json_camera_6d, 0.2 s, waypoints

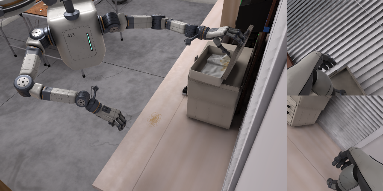R -131 144 1184, 22 73 65, 96 -3 -29, 36, tips 15 21 125, 21 72 125, 4 72 125, -13 73 122, -28 75 109. L 409 -217 1070, 73 68 3, -40 40 83, 70, tips 15 -5 125, 21 -90 125, 4 -90 125, -12 -90 122, -28 -92 108. Camera 1207, -9 -72 -69
{"right": {"position": [-0.131, 0.144, 1.184], "rotation": [0.187, -0.683, 0.706, 0.958, -0.033, -0.286], "gripper": 0.036, "thumb": [0.015, 0.021, 0.125], "index": [0.021, 0.072, 0.125], "middle": [0.004, 0.072, 0.125], "ring": [-0.013, 0.073, 0.122], "little": [-0.028, 0.075, 0.109]}, "left": {"position": [0.409, -0.217, 1.070], "rotation": [-0.552, 0.615, -0.563, -0.401, 0.396, 0.826], "gripper": 0.070, "thumb": [0.015, -0.005, 0.125], "index": [0.021, -0.090, 0.125], "middle": [0.004, -0.090, 0.125], "ring": [-0.012, -0.090, 0.122], "little": [-0.028, -0.092, 0.108]}}

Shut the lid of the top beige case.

{"right": {"position": [-0.131, 0.144, 1.184], "rotation": [0.187, -0.683, 0.706, 0.958, -0.033, -0.286], "gripper": 0.035, "thumb": [0.014, 0.021, 0.125], "index": [0.021, 0.072, 0.125], "middle": [0.004, 0.073, 0.125], "ring": [-0.013, 0.073, 0.122], "little": [-0.027, 0.075, 0.109]}, "left": {"position": [0.428, -0.205, 1.066], "rotation": [-0.552, 0.615, -0.562, -0.399, 0.397, 0.826], "gripper": 0.070, "thumb": [0.015, -0.005, 0.125], "index": [0.021, -0.090, 0.125], "middle": [0.004, -0.090, 0.125], "ring": [-0.013, -0.090, 0.122], "little": [-0.028, -0.092, 0.108]}}
